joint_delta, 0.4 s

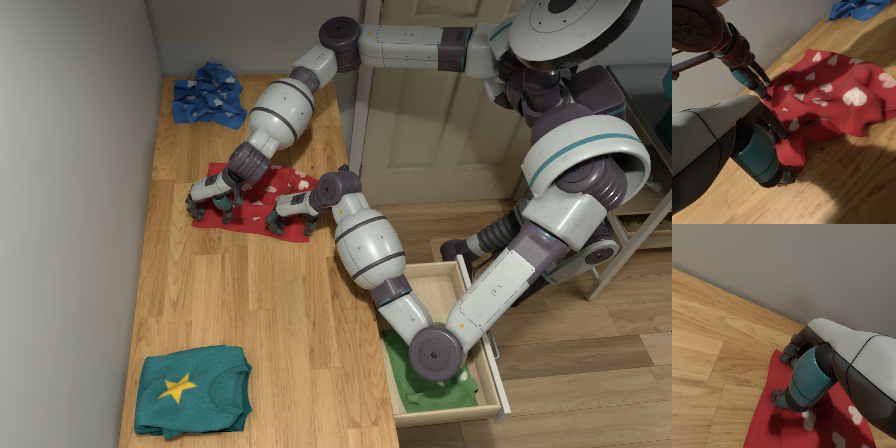R joints 109 26 -97 82 45 -71 85, 894 -69 821, 0 0 -100, 95 -30 0, 52, tips 21 22 153, 30 94 155, 6 94 154. L joints 71 30 -58 116 25 -85 50, 671 -10 822, 1 0 -100, -96 26 -1, 52, tips 21 -21 153, 30 -94 155, 5 -95 155. Torso joints 423. Base. Camera 719 898 2019, -11 -60 -79, -99 11 5

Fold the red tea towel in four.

R497499500496500503499501t501500501i500500500m500500500 L497500499496497505499499t501500500i500500500m501501500 B500500500
